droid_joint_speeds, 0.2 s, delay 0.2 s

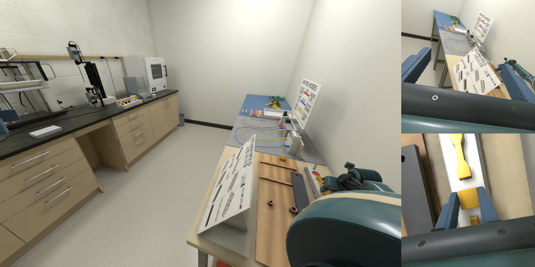R joints -39 48 54 78 -126 61 7, 203 -763 58, 30 -36 -88, -76 -65 1, 29. L joints 46 30 5 122 -83 79 -1, 412 139 518, 34 -94 -7, -93 -35 13, 110. Torso joints 494. Base. Camera 110 -42 598, 78 -40 -49, -46 -89 0

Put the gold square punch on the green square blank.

[0.00, 0.00, 0.03, -0.02, 0.05, 0.00, -0.04, 0.52, 0.00, 0.00, 0.00, 0.00, 0.00, 0.00, 0.00, 0.00, 0.000, 0.000, 0.000, 0.00]
